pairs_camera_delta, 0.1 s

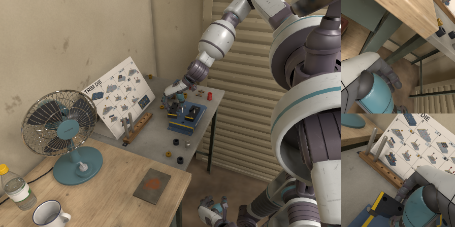R 16 -28 1220, 3 79 62, -97 -12 20, 30, tips 22 33 153, 29 84 154, 6 84 154. L 200 375 993, 48 -20 85, 82 -25 -52, 40, tips 21 -27 153, 30 -88 155, 6 -88 154. Base. Camera 1695, -4 -78 -62

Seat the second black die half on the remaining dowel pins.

R: position x=+34 y=-23 z=+21 rotation rx=+0.3 ry=+6.2 rz=+4.3 grip=-15 thumb thumb_x=+2 thumb_y=+28 thumb_z=-10 index index_x=+0 index_y=-20 index_z=-6 middle middle_x=+1 middle_y=-11 middle_z=-4 | L: position x=+1 y=+0 z=+0 rotation rx=+0.0 ry=+0.0 rz=+0.0 thumb thumb_x=-1 thumb_y=+0 thumb_z=+0 | base forward=+0 left=+0 turn_left=+0.0
